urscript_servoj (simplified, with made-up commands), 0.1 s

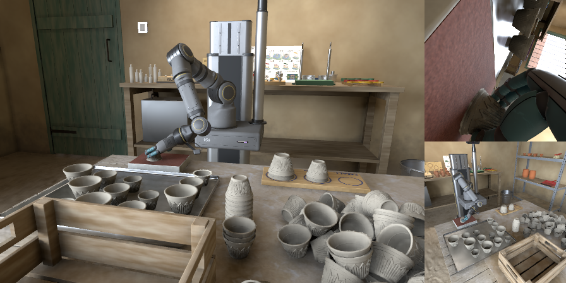R joints 47 50 44 125 67 -88 -97, 382 -202 52, -44 -72 -53, 86 -51 -2, 39, tips 12 11 104, 17 65 105, 3 61 105. Torso joints 243. Base. Camera 1384 247 379, -95 -21 -25, -22 98 0
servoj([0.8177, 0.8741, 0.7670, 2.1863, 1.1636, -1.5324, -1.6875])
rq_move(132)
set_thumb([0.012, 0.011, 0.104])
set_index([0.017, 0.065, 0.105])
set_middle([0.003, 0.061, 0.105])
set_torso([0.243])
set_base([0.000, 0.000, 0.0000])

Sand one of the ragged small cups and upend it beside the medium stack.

servoj([0.7255, 0.9213, 0.8264, 2.1762, 1.2463, -1.6297, -1.6485])
rq_move(180)
set_thumb([0.012, 0.027, 0.102])
set_index([0.018, 0.056, 0.104])
set_middle([0.003, 0.057, 0.104])
set_base([0.000, 0.000, 0.0003])
